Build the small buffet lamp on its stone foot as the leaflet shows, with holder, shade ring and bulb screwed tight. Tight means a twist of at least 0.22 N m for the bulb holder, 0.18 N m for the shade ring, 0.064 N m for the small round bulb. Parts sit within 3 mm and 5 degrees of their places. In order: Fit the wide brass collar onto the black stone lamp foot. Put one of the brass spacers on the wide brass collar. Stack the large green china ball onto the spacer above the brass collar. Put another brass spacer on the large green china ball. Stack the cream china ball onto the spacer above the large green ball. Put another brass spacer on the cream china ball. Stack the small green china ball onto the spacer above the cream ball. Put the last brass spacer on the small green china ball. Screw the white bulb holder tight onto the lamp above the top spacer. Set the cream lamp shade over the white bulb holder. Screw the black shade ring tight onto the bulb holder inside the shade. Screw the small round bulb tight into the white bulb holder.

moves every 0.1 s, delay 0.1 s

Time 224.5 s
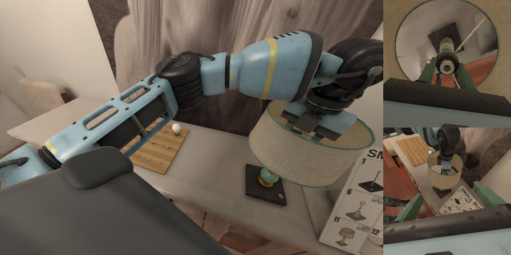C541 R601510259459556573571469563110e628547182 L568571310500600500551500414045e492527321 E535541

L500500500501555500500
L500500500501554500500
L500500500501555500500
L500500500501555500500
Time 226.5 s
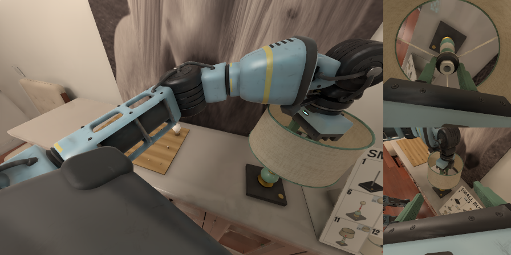C541 R601510259459556573571469563110e628547182 L568571310500600500503500600045e494533322 E535541

L501500500500500500510
L501500500500496500500
L501500500501477500500
L500500500501456500500
L499500500500447500500e498494500
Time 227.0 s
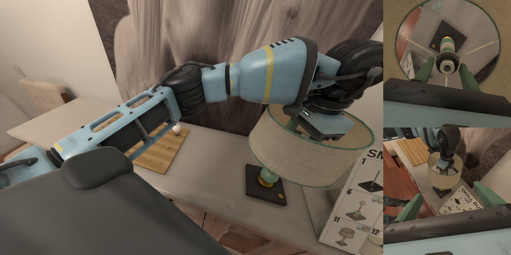C541 R601510259459556573571469563110e628547182 L568571310500600500489500599055e494533322 E535541

L499500500499446499500
L500500501500445499500
L500501500499445500500
L500500500499445500500
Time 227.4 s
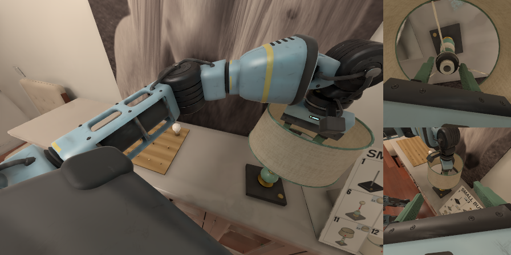C541 R601511259459556573571469563110e628548182 L568571310500600500420500560055e493531322 E535541

L500500500500446500500
L500500500500446500500
L500499500500446500500
L500499500500445499500
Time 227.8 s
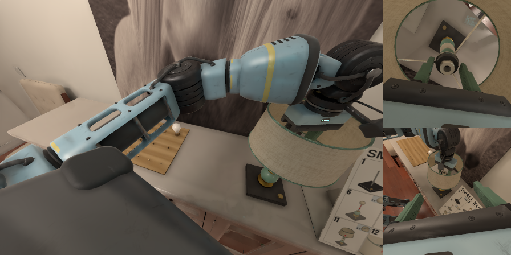C541 R601511259459556573571469563110e628548182 L568571310500600500401500483055e493530322 E535541

L500500500500445499500
L500501500499445500500
L500500500499445500500
L500500500500446500500
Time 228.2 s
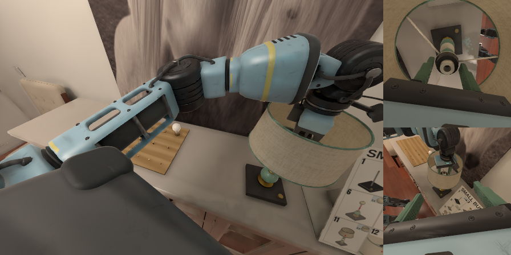C541 R601511259459556573571469563110e628548182 L568571310500600500446500416055e493529322 E535541

L500500500500446499500
L500500500500446499500
L500500500499445500500
L500500500499445500500
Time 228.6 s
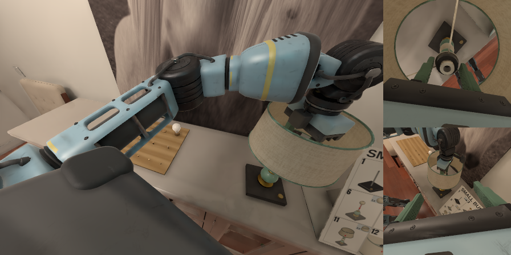C541 R601511259459556573571469563110e628548182 L568571310500600500524500403055e492528322 E535541

L500500499500445500500
L500499500500445500500
L500500500499446500500
L500500500499445500500
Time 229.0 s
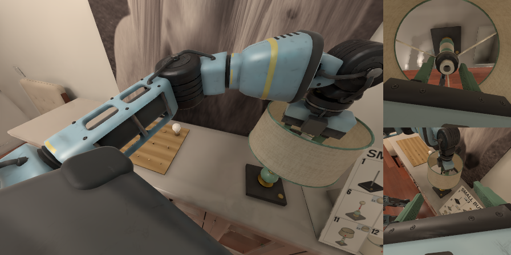C541 R601511259459556573571469563110e628548182 L568571310500600500587500451055e492527321 E535541

L500500500500449500500
L500500500500468500500
L500500500500489500500
hold
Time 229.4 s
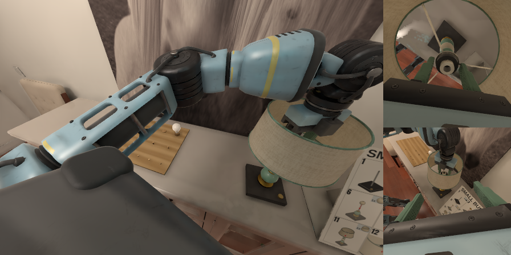C541 R601511259459556573571469563110e628548182 L568571310500600500598500517055e492525321 E535541

L500500500500500500500
hold
L500500500500500500482
L500500500
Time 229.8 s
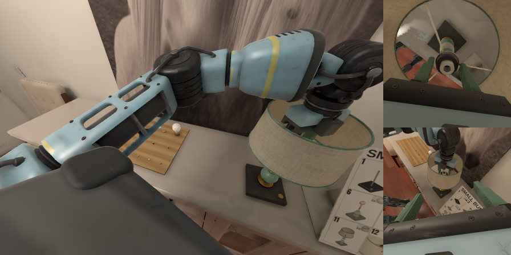C541 R601511259459556573571469563110e628548182 L568571310500600500598500519054e492525321 E535541

L500500500500504500500
L500500500500522500500
L500500500500542500500
L500500500501551500500
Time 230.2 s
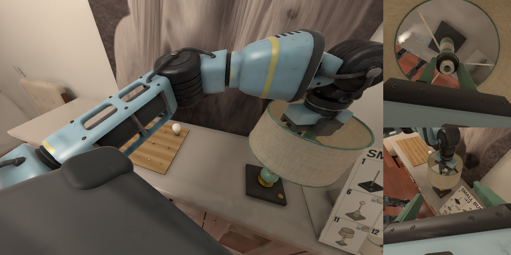C541 R601511259459556573571469563110e628547182 L568571310500600500600500496044e492526321 E535541

L500500500501552500490
L500500500500552500500
L500500500500553501500
L500500500501553500500
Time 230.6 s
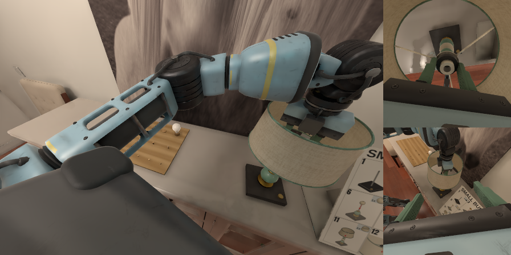C541 R601511259459556573571469563110e628547182 L568571310500600500568500427044e492528322 E535541

L500500500501553500500
L500500500501553500500
L500500500501552500500
L500500500501553500500
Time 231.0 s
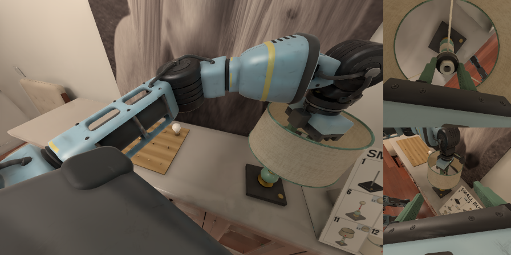C541 R601511259459556573571469563110e628547182 L568571310500600499496499400044e493529322 E535541

L500500500501553500500
L500500500501553500500
L501500500501552500500
L501500500501552499500
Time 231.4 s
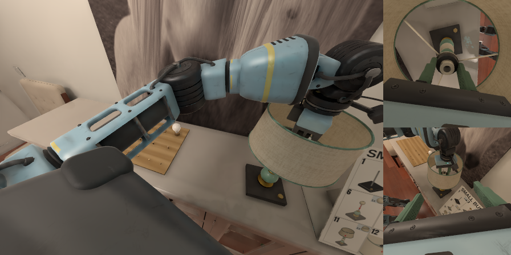C541 R601511259459556573571469563110e628548182 L568571310499600499426499433044e493530322 E535541

L500500500501552499500
L500500500500553500500
L500500500500553500500
L501500500500553500500
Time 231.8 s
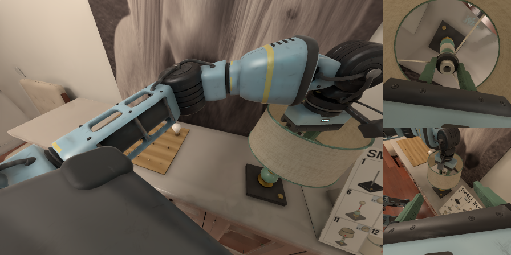C541 R601511259459556573571469563110e628547182 L568572310500600500400500505044e493531322 E535541

L501500500500553500500
L501500500500553500500
L501500500501551500500
L501500500501542500500
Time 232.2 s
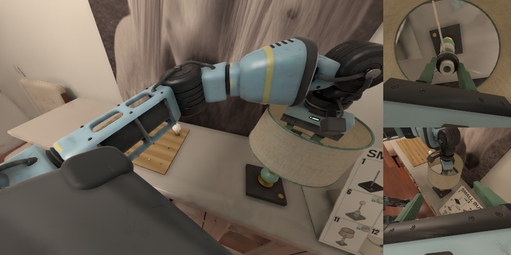C541 R601511259459556573571469563110e629548182 L568572310500600500433500574044e494532322 E535541

L501500500500531500500
L501500500500522500500
L501500500501515500500
L501500500500508500500
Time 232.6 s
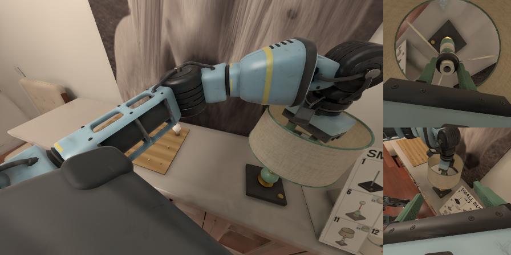C541 R601511259459556573571469563110e629548182 L568572310500600500470500595044e494533322 E535541

hold
hold
L501500500500501500514
hold
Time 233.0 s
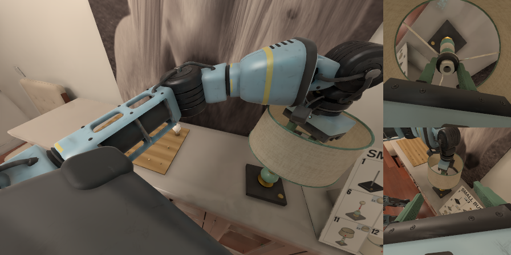C541 R601511259459556573571469563110e629548182 L568572310500600500474500597044e494533322 E535541

hold
hold
L499500500
hold
hold
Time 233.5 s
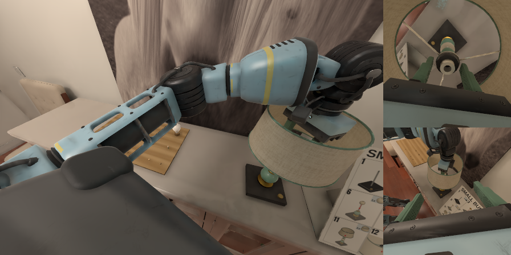C541 R601511259459556573571469563110e628548182 L568572310500600500475500597058e494533322 E535541

hold
L500488500
L499473500501500499500e500481496
L498459498502500496500e491467497
